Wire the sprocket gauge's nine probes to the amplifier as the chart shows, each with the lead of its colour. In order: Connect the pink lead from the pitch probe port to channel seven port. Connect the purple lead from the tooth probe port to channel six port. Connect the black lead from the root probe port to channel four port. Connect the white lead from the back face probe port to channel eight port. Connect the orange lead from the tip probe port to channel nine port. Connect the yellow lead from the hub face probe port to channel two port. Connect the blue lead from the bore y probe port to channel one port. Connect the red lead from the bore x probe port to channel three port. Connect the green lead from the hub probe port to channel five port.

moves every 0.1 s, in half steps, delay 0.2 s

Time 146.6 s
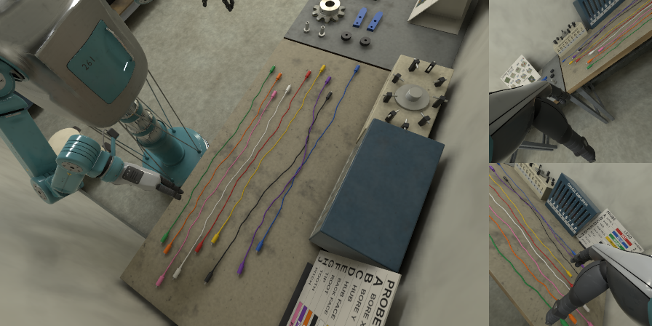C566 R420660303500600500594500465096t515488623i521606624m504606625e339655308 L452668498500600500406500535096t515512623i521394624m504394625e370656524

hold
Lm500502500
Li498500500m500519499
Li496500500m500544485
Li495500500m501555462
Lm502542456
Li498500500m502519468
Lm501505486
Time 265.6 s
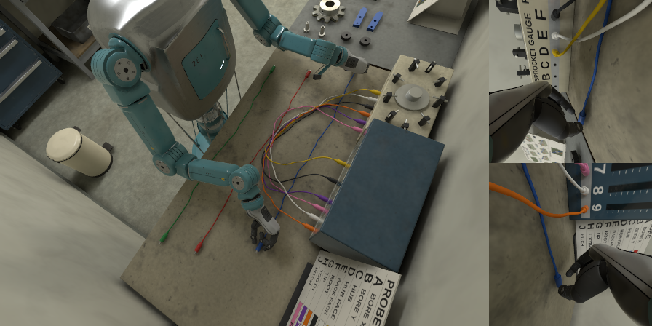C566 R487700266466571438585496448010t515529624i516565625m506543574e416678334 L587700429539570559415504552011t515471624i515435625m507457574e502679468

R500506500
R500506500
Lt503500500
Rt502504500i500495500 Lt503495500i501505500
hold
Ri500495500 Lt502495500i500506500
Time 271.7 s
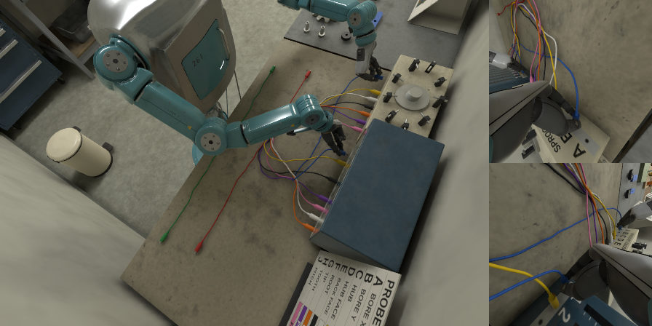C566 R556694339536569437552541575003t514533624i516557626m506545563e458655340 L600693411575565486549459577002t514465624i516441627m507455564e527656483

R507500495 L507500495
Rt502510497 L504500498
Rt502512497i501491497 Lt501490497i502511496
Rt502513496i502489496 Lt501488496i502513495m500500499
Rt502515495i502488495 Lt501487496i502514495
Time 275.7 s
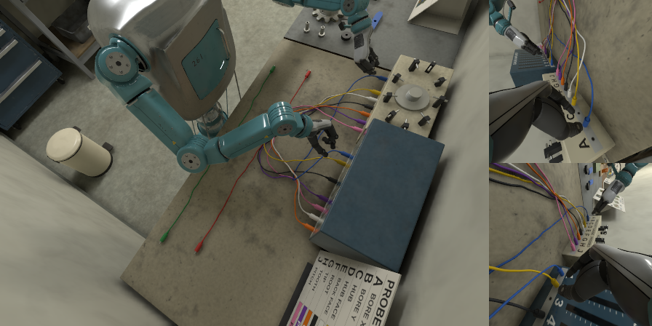C566 R538680332539575446574509566010t515529625i515565625m507543573e438665328 L592684414571568481533491594010t515471624i515435625m506457573e520661495

R403492453498534498500 L450492513496466502500
R405494451498534496500 L450496513496466502500
R405498449498534496500 L450498513496466500500
R405500449498534498500 L450498513496464500500
R405502447498534498500 L451498511496464500500
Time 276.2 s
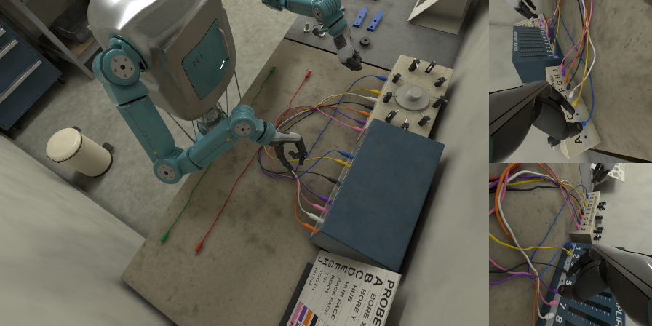C566 R511677319524573436591506540010t515529625i515565625m507543574e417671323 L578682419574567502503495600010t515471624i515435625m506457574e510668499

R405504445498534498500 L453500511496464500500
R407506445498534498500 L452502513498466500500
R409508446498534498500e423500503 L450504513498466500500
R410510444498534498500 L451506511496466500500
R410512442498534498500 L453506511496464500500
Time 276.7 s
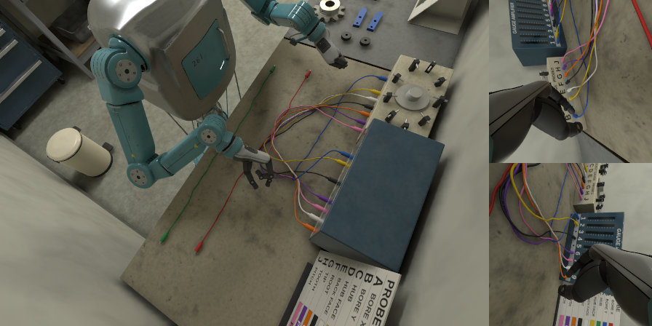C566 R485678305505572430599504510010t515529625i515565625m507543574e396671322 L565682423570567523470498596010t515471624i515435625m506457574e498678493

R412514440496534496500 L453506511498464500500
R412516440496534496500 L453508511498466500500
R414520438498534498500 L453512509498466500500
R417522436498532498500 L453516509498466502500
R419526433498532498500 L455520507498466502500
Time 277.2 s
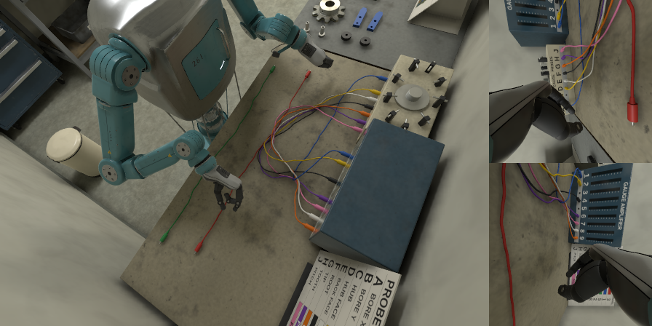C566 R463682291487571430598500482010t515529625i515565625m507543574e379668324 L553684427561569540444501583010t515471624i515435625m506457574e488684486

R423530431498534496500 L457522505496466500500e473508475
R431534432498532496500 L464528502496466500500e488504483
R443536435496528498500 L472530499498470500500e488504481
R459530451498522500500 L482526496500478500500
R477522469498514500500 L490518497500486500500
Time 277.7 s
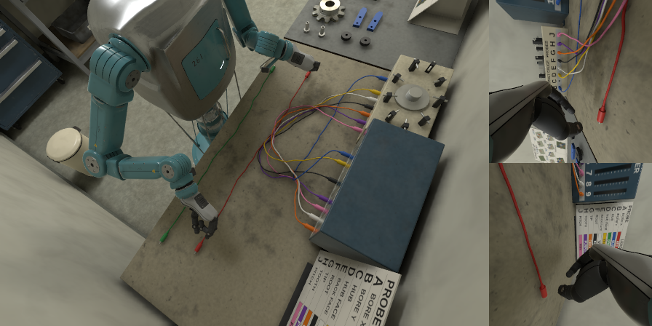C566 R442690273470571436589497454010t515529625i515565625m507543574e366666330 L541690429546571554421504561010t515471624i515435625m506457574e479687479

R492510485498506500500 L498510498
R498504496500502500500 L500504500500498500500
hold
hold
hold
R502516502 L500516500
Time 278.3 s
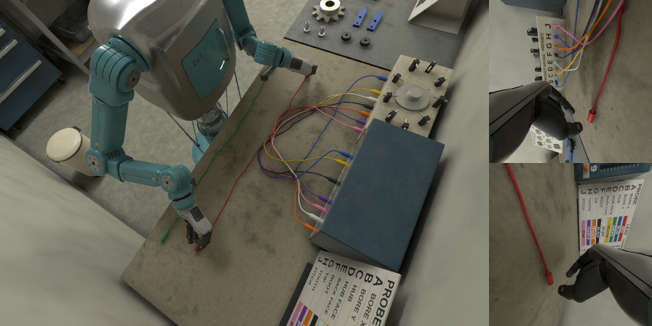C566 R437694267464570439584496446010t515529625i515565625m507543574e366667332 L539694428541570558416504554010t515471624i515435625m506457574e477688475

R502532502 L498532500498500500500
R502540500500500498500 L498540500
R502538500 L500540500
R500528500 L500530500
R500516500 L500516500
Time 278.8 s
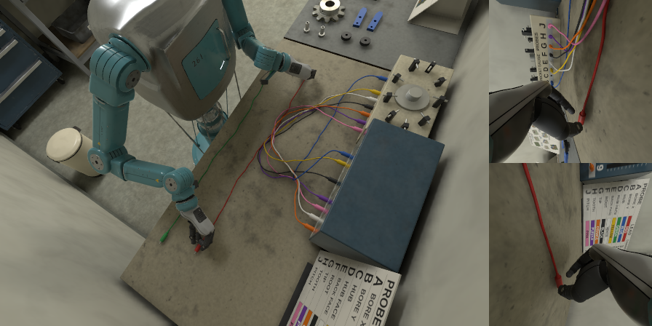C566 R437701267465571439584495446010t515529625i515565625m507543574e366669335 L539701428541571558416505554010t515471624i515435625m506457574e474688478

R500508500 L500508500
hold
hold
Rt502503500i500498500 Lt503497500i501504499
Rt502505500i500495500 Lt503491498i501509497m500500498
Rt502505500 Lt503486496i502515495m500500497
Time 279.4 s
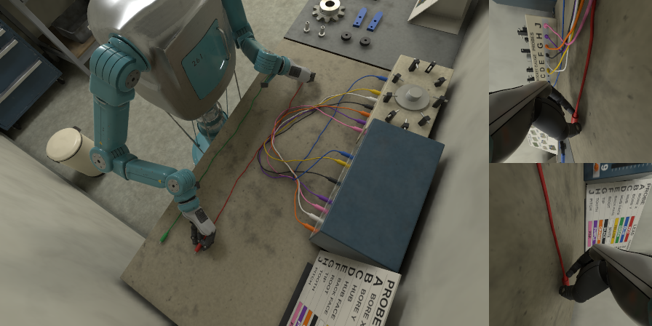C566 R437703267465571439584495446010t513529624i515565625m507543574e367670336 L539703428541571558416505554010t513471624i515435625m506457574e474688478

Rt502506500i500495500 Lt504486496i502513496m500500497
Rt503506500i501495500 Lt503490497m500500497
Rt502506500i500495500 Lm500500497
Rt502504499i500496499 Lm500500497
Rt503509497i502491497m500500498 Lt503490497i502510497m500500497
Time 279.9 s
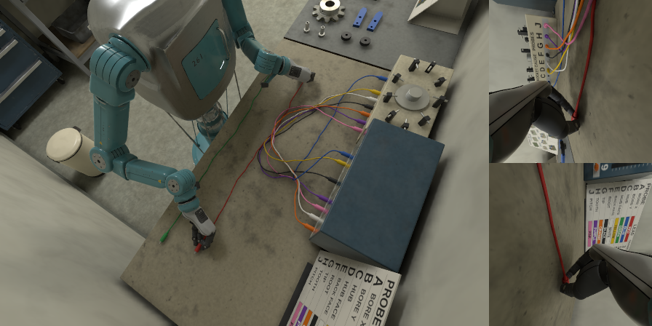C566 R437703267465571438584495446003t513534625i515560626m507543574e367670336 L539703428541571558416505554001t513465623i516441623m506457570e474688478

Rt503515494i502486494m500500497 Lm500500497
Rt504517494i503484494m500500497
R500500500i503484494m500500497 L500502502m500500497
R500490502t503516495m500500497 L500492502
R500478502m500500497 L500480502
R500466500t502512497i502488496m500500497 L500466500t501492498i500508498m500499498
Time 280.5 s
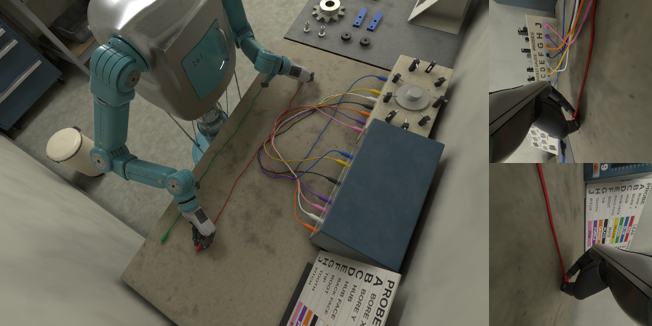C566 R437702267465571439584495446001t514535624i516558625m507544570e366670336 L539703428541571558416505554001t514465623i517441624m506457565e474688478

R500464500t501507498i500492498m500500497 L500464500t501496499i500504499
R500476500m500500497 L500476500t501498500i500502500m500498499
Rm500500497 L500492500m500499500
Ri501492497m500501498 Lt500496499i500504499
Lm500500501
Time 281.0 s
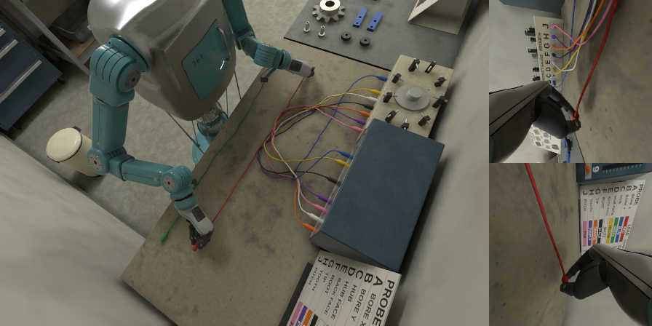C566 R437696267465571439584495446002t514534625i516558626m507544565e366668334 L539696428541571558416505554003t515466623i516441625m506455563e475688476

hold
R500496500500498502500 L500498500500502500500i501505499
R504480502500492502500 L500488500502508500500
R511462509500486504500 L502478500506516501500
R532448524499476508500 L512466499508524503500t500495499
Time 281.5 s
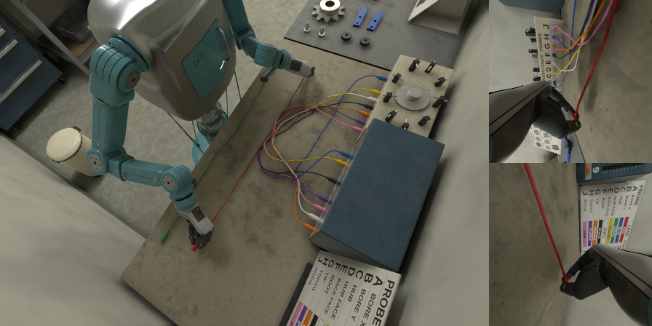C566 R438694267466570438586496448002t514534625i516558625m507545564e365667333 L539695428542571557417504556003t514466623i516441625m507455563e475688477

R552442538499470510500 L522458500510528503500e542490517
R567448546497466512500 L532460500510532503500
R573458550497466512500 L538468498510534503500
R577470553499466510500 L545474497510532503500i501506498
R578476555499466510500 L547478497512532503500t501493498i501508497
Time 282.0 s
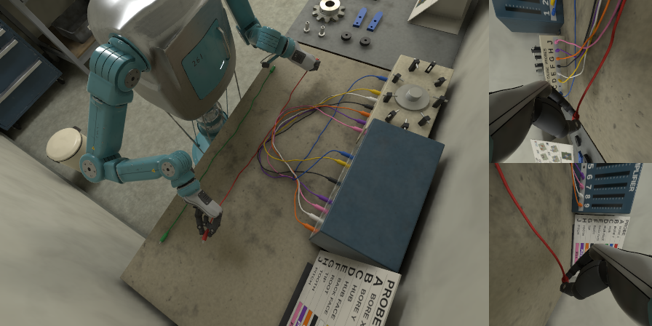C566 R450681276476567429595503470002t514534625i516558625m507545564e367662325 L545686428553567551433497574003t514466624i516441625m507455563e483686480

R580480555499466512500 L549482497512534503500t501491498i501509497m500500499
R580484555499466512500 L550486500510534503500t501490497i501510496
R581488553499466510500t501510497 L551488498510532503500t502488496i502511496
R581492553499466510500t501509498m500500499 L551490498510532503500t501487495i502513495
R583494553499466510500 L553494498510534503500
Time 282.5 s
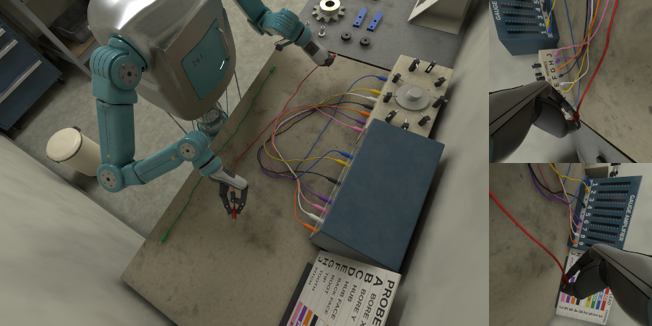C566 R475675291495563423599514504002t514534625i516558625m507545564e387663315 L559681426567564538461486591002t514465624i516442624m507455563e498679488

R583496553499466510500 L553496498510534503500t502487496
R583498552497466510500 L553498496510534503500
R583502552497466510500t501510497i501491497 L553500496510534503500
R583504552499464510500t501508498i501492498 L553504498510532503500
R583506550499466510500 L553506498510532503500
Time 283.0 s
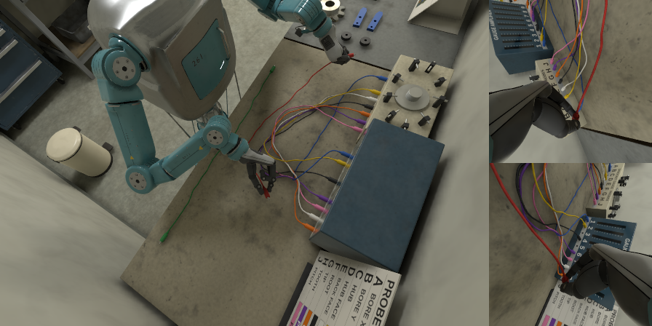C566 R498674306513562422591524534002t513535625i516558625m507545563e408665315 L574680425575563522491476597001t513465623i516442624m507455563e509670495

R583510548499466510500t501510497i501490497 L551508496510534503500t502489497i502511497
R583512548499466510500t502512496i502489496 L551508494510534503500t502488496i502512496
R583516546499466510500t502513495i502487495 L553512496510534503500t502487496i502513495
R584520544499466510500t502515495i503486495 L551516496510534503500t502489497i502511496
R584528540499464510500t502516494i503485494 L549520493510532503500t502488496i502512495
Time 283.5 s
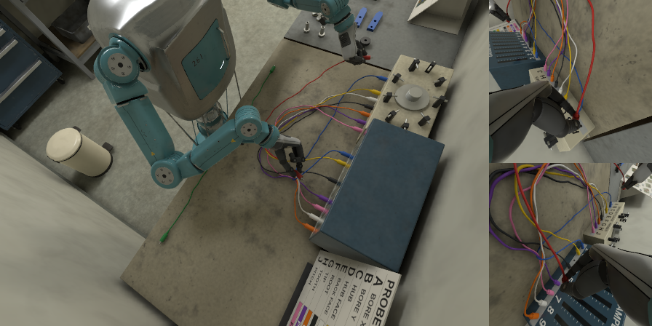C566 R519677317529563428575533558001t513535625i516558626m507545563e424664318 L587681423577564507519468593002t513465624i516442625m507455562e517663496

R581536533497466510500t502517494i503484494 L545522491510532501500t502489496i502510496
R572548520497468510500 L539528490510530501500t501494498i501506498
R558556506499472508500 L533534490508526501500t501495499i501504499
R537548496500484504500 L523534491506516501500m500500501
R519534494 L513528491502506500500
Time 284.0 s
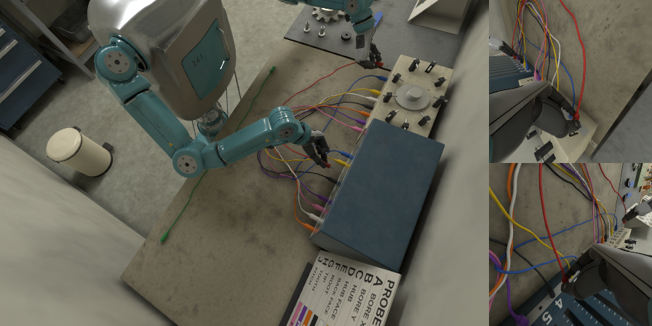C566 R542688326544565438548541577001t512535624i517558626m507545563e443658325 L600689420575566489546460579002t513466624i516442625m507455562e526656489

R506518497t504514496i501487495 L504518496i500506498
Rt503509498i500491497m500501499
Rt503507498i500493497
Rt503508498i501493498m499500500
R500500498
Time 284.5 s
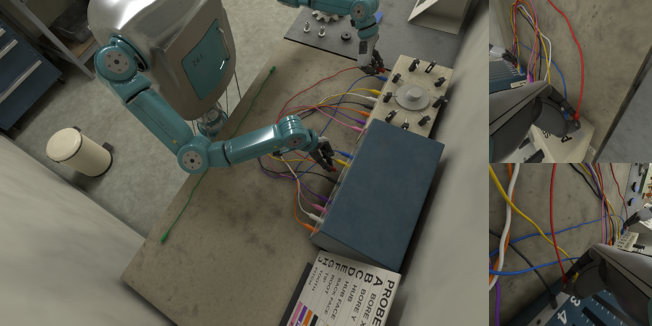C566 R545693325545565439547541578002t513534625i516558625m507545562e445658326 L602693419574566488549459577002t513466624i516442625m507455563e526656486

hold
hold
R504500498500498498500 L506500497500496500500
R509502495499498494500 L513502493502492500500
R511502491 L513502491502492500500
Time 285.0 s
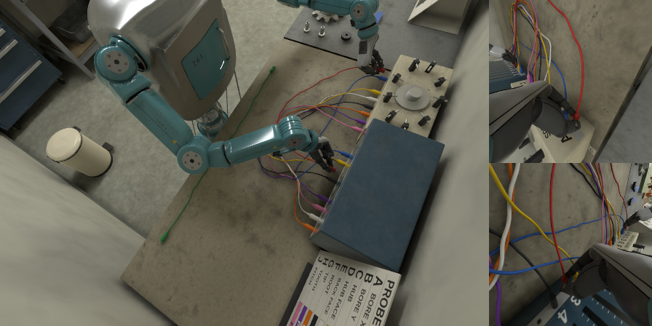C566 R545693325545565439547541578002t514535625i516559626m506545563e445658326 L602693419574566488548459578002t513466624i516442625m507455563e526656486

R511502493 L511500491t502494499i501505499
R511500495 L509500493
R506500497 L509498495t502492498i501506498
R504500496t501510497i501491497 L506500497t502490497i501508497
Rt501511497i501490497 Lt502488497i501510497
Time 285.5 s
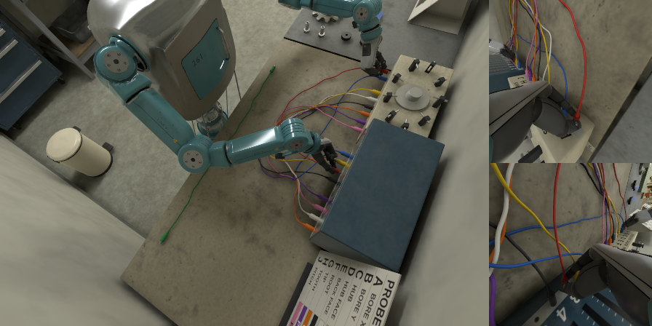C566 R547693324547564439547540579002t515535625i517558626m506545563e446658327 L604693418575566492545459579002t514466624i516442625m507455563e527656483

Rt501513496i501488496 Lt502487496i501511497
Rt501514495i501487495 Lt502485495i502512496m500500499
Rt502516495i502485495 Lt502483494i502515494
R504500496t502520492i503481492 L504500498t502480493i503518493
R507500495t504530487i506472486 L509500495500496500500t504471487i505527487m500500501
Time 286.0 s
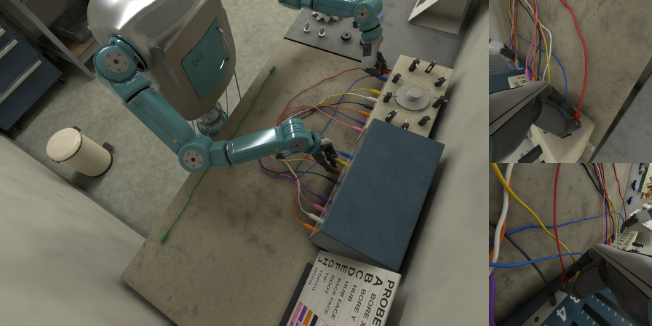C566 R548693324547564439547540579001t515535624i516558626m506545563e446658327 L605693417575566492545459579001t514465624i516443625m507455563e527655482

R509498491500498498500t504532485i506469484 L513498493498494502500t505468485i506529485
R511498487511498491500 L515496494487496507500
R510498485522500484500t504532485 L517496496477498511500
R508500483528500483500 L516496500470500515500m500500499
R508500485528500481500 L516498500470500517500
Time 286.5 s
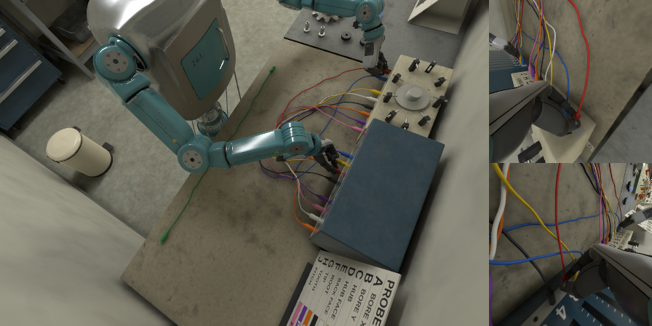C566 R549693323550565443547534581000t516536624i517558625m506545563e446657326 L606693417572569490545466583000t515464624i516443625m507455563e528655481

R508500485528502481500 L514500502470498517500
R506500487528502481500 L514500502470498517500
R503500488528500481500 L512500503470500517500
R505500489524500485500 L512500501474500513500
R507502491504500496500 L510502497496500502500
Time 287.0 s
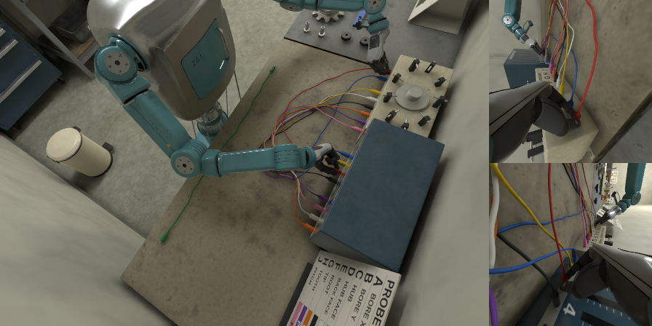C566 R549693322561569461551503586000t516536624i517558625m506545563e440661325 L607693417560574471548496588000t515464624i516443625m507455563e528655480

R509500495483502508500 L509502493515498488500
R509500495483502510500 L507502493517498488500
L508502497
R507500493498500500500
hold
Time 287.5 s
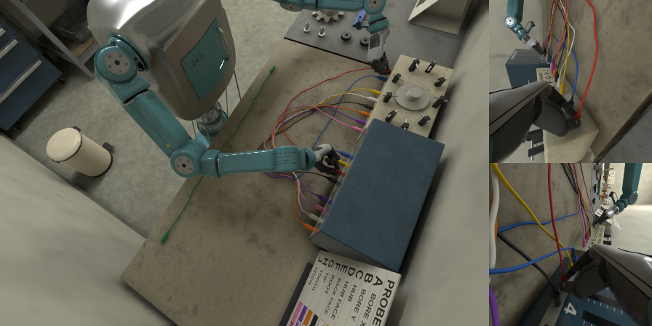C566 R549693322560569460551505586000t516536624i517558625m506545563e440661325 L607693417561574472547494588000t515464624i516443625m507455562e528655479

hold
R504500496494502501500t502525490i504476489 L504500496504500496500t502476491i504522490
R502500500489502505500t501509497i501492497 L500500498509500493500t500492497i501508497
Rt500499500i500501500 Lt500501500i500499500
R502498498t500499500i501501500 Li500499500
Rt500499500i500502500 Lt500501500i500498500
